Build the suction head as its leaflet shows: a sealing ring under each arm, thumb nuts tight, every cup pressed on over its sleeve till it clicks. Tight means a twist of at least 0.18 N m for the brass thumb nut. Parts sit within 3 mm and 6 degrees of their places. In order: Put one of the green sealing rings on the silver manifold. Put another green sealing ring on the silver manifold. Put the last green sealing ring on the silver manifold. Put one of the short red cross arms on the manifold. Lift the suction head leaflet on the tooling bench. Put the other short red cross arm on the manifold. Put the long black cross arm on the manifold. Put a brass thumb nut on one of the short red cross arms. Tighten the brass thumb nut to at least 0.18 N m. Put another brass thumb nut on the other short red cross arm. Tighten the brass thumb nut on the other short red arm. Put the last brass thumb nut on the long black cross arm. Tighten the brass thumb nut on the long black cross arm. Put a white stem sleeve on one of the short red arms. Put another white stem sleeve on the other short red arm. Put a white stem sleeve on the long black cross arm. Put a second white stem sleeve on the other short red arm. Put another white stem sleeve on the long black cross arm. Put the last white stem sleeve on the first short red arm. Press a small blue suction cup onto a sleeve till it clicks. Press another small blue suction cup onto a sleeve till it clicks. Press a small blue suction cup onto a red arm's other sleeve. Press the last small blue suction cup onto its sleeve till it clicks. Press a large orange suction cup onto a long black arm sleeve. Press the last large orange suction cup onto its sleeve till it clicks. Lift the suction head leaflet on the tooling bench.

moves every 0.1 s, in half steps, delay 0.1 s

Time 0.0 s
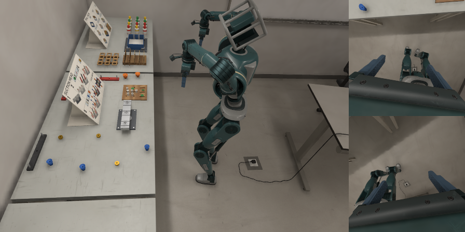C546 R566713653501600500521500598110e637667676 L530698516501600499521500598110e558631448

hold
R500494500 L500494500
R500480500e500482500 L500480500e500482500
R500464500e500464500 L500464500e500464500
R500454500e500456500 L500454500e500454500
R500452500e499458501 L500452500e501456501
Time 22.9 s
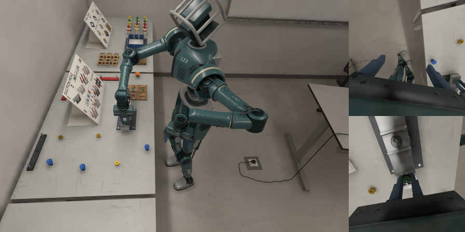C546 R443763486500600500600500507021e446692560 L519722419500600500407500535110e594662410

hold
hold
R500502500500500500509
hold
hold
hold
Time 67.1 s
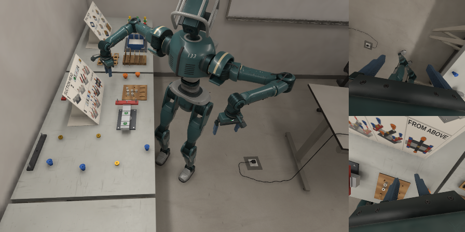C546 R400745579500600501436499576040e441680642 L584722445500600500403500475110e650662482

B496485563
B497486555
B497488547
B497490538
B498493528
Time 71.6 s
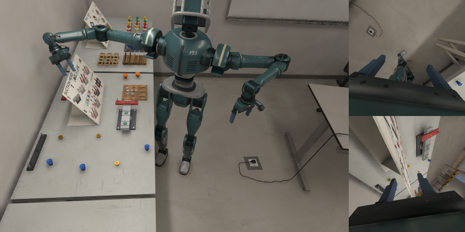C546 R357714536549575456586450511055e399672590 L606722469500600500414500449110e659662522

R510534501
R506524500
R503514500
hold
R500502500
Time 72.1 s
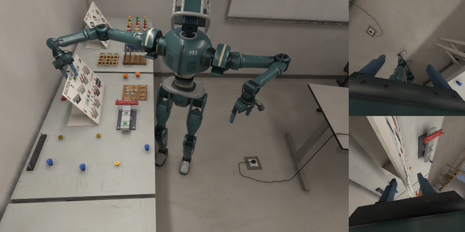C546 R359721537549575456586451510055e400671593 L606722469500600500414500449110e659662522

R500500500500500500460
R500500500500500500460
R500500500500500500460
R500500500500500500460
R500500500500500500465
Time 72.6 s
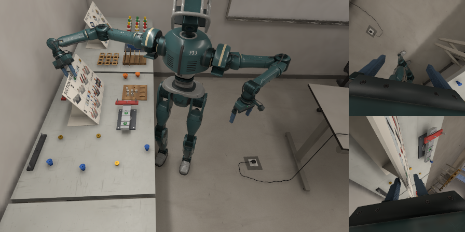C546 R359721537549575456586451510031e400671593 L606722469500600500414500449110e659662522

hold
hold
hold
hold
hold
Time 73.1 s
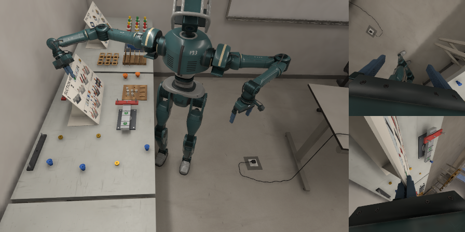C546 R359721537549575456586450510003e400671593 L606722469500600500414500449110e659662522

R500494500
R500488500
R500474500
R501462501
R501452501
R500446500499506499500
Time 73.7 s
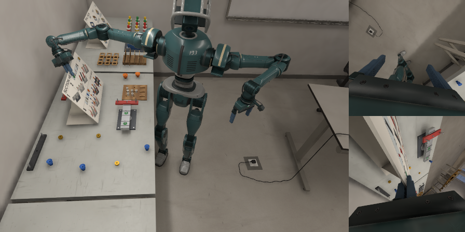C546 R359717537548576456587451510003e400671594 L606722469500600500414500449110e659662522

R497456497499520499500
R499472496499536499500
R499480496500546497500
R499482496500550497500e530492561
R501484496501550499500
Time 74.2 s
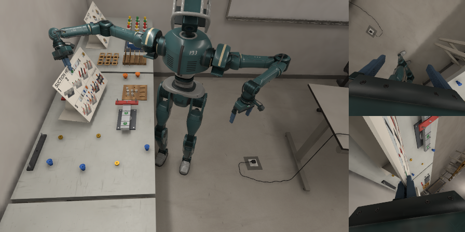C546 R359707536536575445587451490003e404668603 L606722469500600500414500449110e659662522

R506490497501552499500
R507496499500552497500
R506500500500550497500
R504506501501544496500
R503510500500538497500
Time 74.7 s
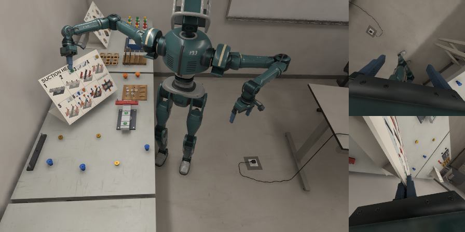C546 R359706535505575434572451450003e414664619 L606722469500600500414500449110e659662522

R501518501500528497500
R501524501500518497500e507498507
R500530500e499510501
R499532499
R500534500
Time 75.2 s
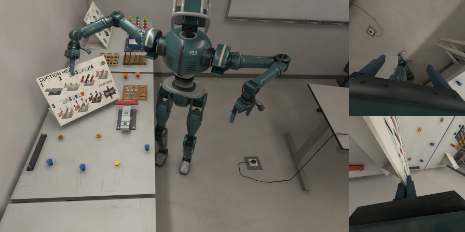C546 R360711535491575435558451435003e418662623 L606722469500600500414500449110e659662522

R501532501
R500522500
R500514500
hold
hold
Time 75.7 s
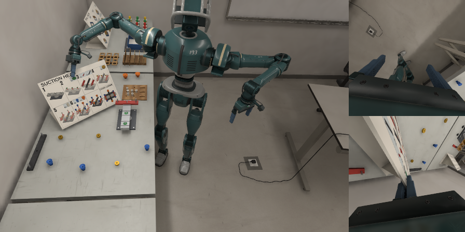C546 R359719535491575435558451435003e417663622 L606722469500600500414500449110e659662522

hold
hold
R500500500
R500504500
R501506499
R501508499
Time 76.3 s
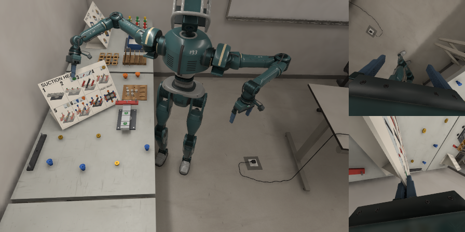C546 R359719535491575435558451435003e417663622 L606722469500600500414500449110e659662522

R501510501
R501510501
R500508500
R500498500
hold
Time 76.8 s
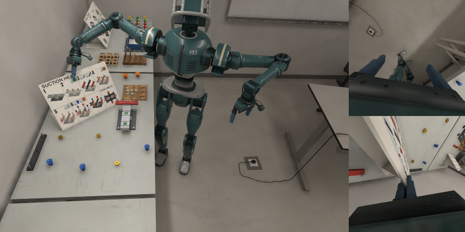C546 R359721535491575435558451435003e417664622 L606722469500600500414500449110e659662522

hold
hold
hold
hold
R500500500500500500540
R501500501500500500540
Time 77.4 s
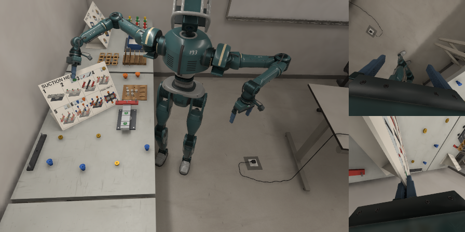C546 R359721535491575435558451435003e417664622 L606722469500600500414500449110e659662522

R501500501501500499540
R500500500501500499537
hold
hold
hold
